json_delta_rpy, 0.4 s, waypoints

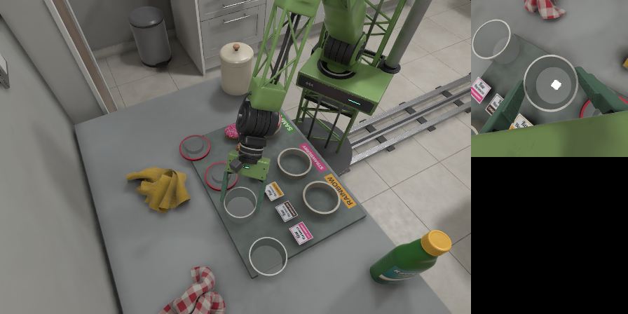R 879 20 65, 62 18 -77, 28 -96 0, 93. Camera 1205 221 834, -48 -32 -82, -55 84 0

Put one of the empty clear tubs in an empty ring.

{"arm": {"position": {"x": -16.0, "y": 18.8, "z": 29.3}, "rotation": {"roll": 0.0, "pitch": 0.0, "yaw": 3.5}, "grip": 0.87}}
